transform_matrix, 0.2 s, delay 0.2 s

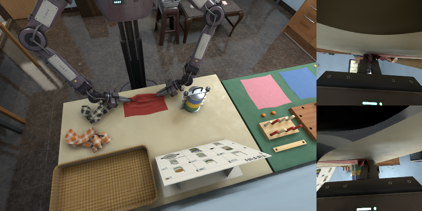R 375 -106 16, 1 87 -50, -100 1 0, 3. L 378 101 16, -1 -89 -45, 100 -1 0, 8. Base. Camera 935 -48 844, -49 13 -86, 24 97 1
right matrix: -0.005 -1.000 0.007 0.375 -0.496 0.008 0.868 -0.106 -0.868 0.001 -0.496 0.016; gripper: 0.003
left matrix: 0.006 1.000 -0.007 0.378 0.452 -0.009 -0.892 0.101 -0.892 0.002 -0.452 0.016; gripper: 0.008
base: 0.000 0.000 0.000

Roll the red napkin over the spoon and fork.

right matrix: -0.006 -1.000 0.006 0.374 -0.496 0.008 0.868 -0.106 -0.868 0.002 -0.496 0.018; gripper: 0.000
left matrix: 0.003 1.000 -0.005 0.376 0.457 -0.006 -0.889 0.101 -0.890 0.000 -0.457 0.020; gripper: 0.007
